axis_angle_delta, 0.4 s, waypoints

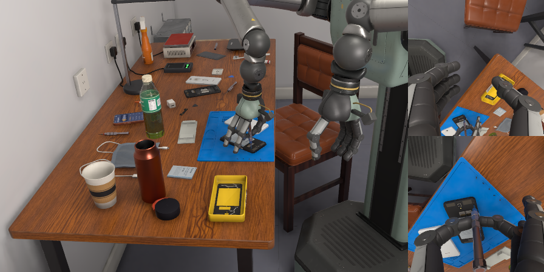R 465 -94 64, 2 -9 -100, 97 24 0, 5, tips 0 -13 129, 23 81 144, 0 10 131, -23 81 144. L 472 292 216, 18 0 -98, 98 -1 18, 52, tips 0 36 145, 23 -34 146, 0 -34 146, -23 -34 146. Base. Camera 1056 971 770, -33 -80 -49, -90 42 -8

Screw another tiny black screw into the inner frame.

right position: -0.1 0.3 0.2; rotation: 0.00 0.00 1.00 51.8; gripper: 0.0; thumb: 0.0 2.1 -1.6; index: 0.0 0.1 0.0; middle: 0.0 -3.3 -3.1; ring: 0.0 0.1 0.0
left position: -0.1 0.0 0.1; gripper: 5.3; thumb: 0.0 0.0 0.0; index: 0.0 0.0 0.0; middle: 0.0 0.0 0.0; ring: 0.0 0.0 0.0
base: 0.0 0.0 0.0
